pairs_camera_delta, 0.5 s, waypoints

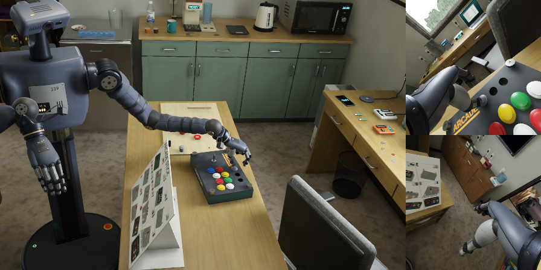R -452 132 1151, -7 83 55, 63 46 -62, 96, tips 15 -12 123, 21 106 124, 4 106 125, -13 107 122, -28 104 102. L 164 127 1710, 7 83 56, -100 9 0, 33, tips 15 -22 124, 24 -70 125, 6 -70 125, -10 -42 60, -22 -40 55. Base. Camera 1130, 7 -83 -55

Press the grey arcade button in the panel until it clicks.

R: position x=+0 y=+0 z=+0 thumb thumb_x=+0 thumb_y=+0 thumb_z=+0 | L: position x=+8 y=+15 z=+10 rotation rx=+0.1 ry=+1.6 rz=-2.3 grip=-1 thumb thumb_x=+0 thumb_y=+0 thumb_z=+0 index index_x=+0 index_y=+0 index_z=+0 middle middle_x=+0 middle_y=+0 middle_z=+0 ring ring_x=+0 ring_y=+1 ring_z=+4 little little_x=+1 little_y=+0 little_z=+3 | base forward=+0 left=+0 turn_left=+0.0
